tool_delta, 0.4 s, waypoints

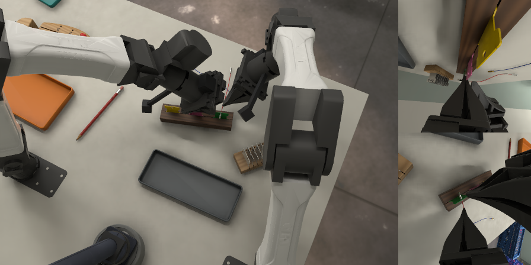R 34 764 394, -60 80 5, -76 -58 28, 0. L -3 766 372, 67 74 -9, 15 -1 99, 0. Camera 815, -3 92 39, 100 4 0

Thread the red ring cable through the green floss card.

R507500501501503496500 L500500500500500500500
